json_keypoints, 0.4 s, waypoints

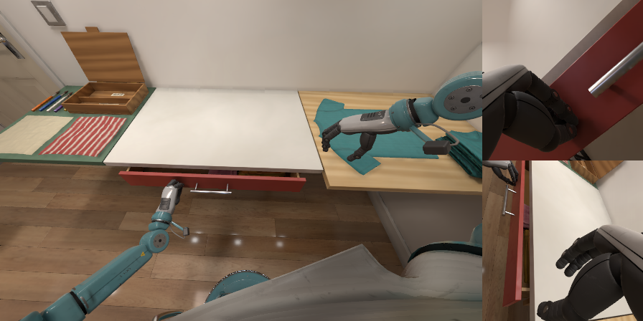R 367 -366 286, 0 0 -100, 80 60 0, 49, tips 15 15 124, 21 79 125, 4 79 126. L 556 122 28, 76 -27 -59, -55 20 -81, 0, tips 14 -38 123, 22 -47 124, 4 -45 123. Base. Head -17 52. Camera 166 -22 620, 59 -18 -79, -29 -96 0
{"right": {"points": [366.4, -366.4, 405.6, 338.8, -387.0, 285.6, 394.4, -345.7, 285.7], "thumb": [15.3, 14.7, 124.3], "index": [21.3, 79.0, 125.2], "middle": [3.6, 78.8, 125.6]}, "left": {"points": [464.0, 154.4, 97.9, 550.2, 124.0, 19.5, 561.2, 120.1, 35.7], "thumb": [13.7, -38.5, 122.9], "index": [21.7, -47.1, 124.0], "middle": [3.8, -45.5, 122.8]}, "base": [0.0, 0.0, 0.000], "head": [-0.298, 0.907]}

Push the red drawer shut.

{"right": {"points": [367.6, -366.7, 405.1, 339.7, -387.3, 285.1, 395.5, -345.9, 285.1], "thumb": [15.6, 15.1, 124.3], "index": [21.3, 79.8, 125.3], "middle": [3.7, 78.7, 125.6]}, "left": {"points": [481.0, 150.1, 98.2, 566.9, 119.7, 19.5, 578.0, 115.8, 35.7], "thumb": [13.7, -41.4, 122.4], "index": [22.8, -52.8, 126.0], "middle": [3.1, -50.7, 125.8]}, "head": [-0.297, 0.907]}
